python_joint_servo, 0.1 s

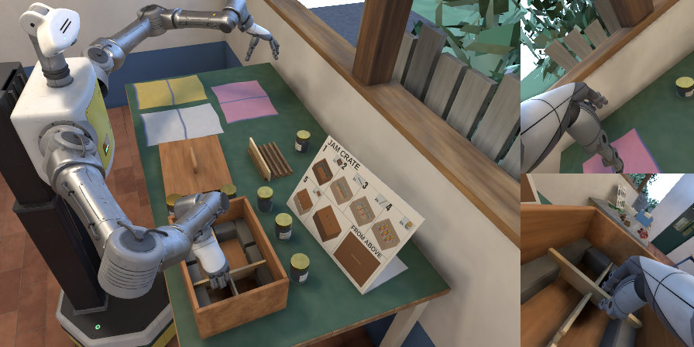R joints 63 83 -86 129 -132 91 -41, 425 -410 65, 3 1 -100, 34 -94 0, 3, tips 17 39 134, 25 59 136, 6 57 136, -11 54 131. L joints 59 78 -47 99 68 -69 42, 710 460 302, 0 0 -100, -100 -10 0, 104, tips 9 10 133, 25 -112 135, 6 -113 135, -11 -113 131. Torso joints 684. Base. Camera 405 -1022 1046, 15 72 -68, 98 -19 2
right.servo_j([1.092, 1.442, -1.502, 2.250, -2.298, 1.595, -0.709])
right.gripper.move(0.003)
right.move_thumb(0.017, 0.039, 0.134)
right.move_index(0.025, 0.059, 0.136)
right.move_middle(0.006, 0.057, 0.136)
right.move_ring(-0.011, 0.054, 0.131)
left.servo_j([1.036, 1.366, -0.822, 1.728, 1.195, -1.207, 0.737])
left.gripper.move(0.104)
left.move_thumb(0.009, 0.010, 0.133)
left.move_index(0.025, -0.112, 0.135)
left.move_middle(0.006, -0.113, 0.135)
left.move_ring(-0.011, -0.113, 0.131)
torso.move(0.684)
base.move(0.000, 0.000, 0.000)

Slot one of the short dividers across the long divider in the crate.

right.servo_j([1.082, 1.434, -1.506, 2.244, -2.310, 1.591, -0.702])
right.gripper.move(0.000)
right.move_thumb(0.015, 0.063, 0.124)
right.move_index(0.023, 0.047, 0.130)
right.move_middle(0.006, 0.048, 0.131)
right.move_ring(-0.011, 0.051, 0.130)
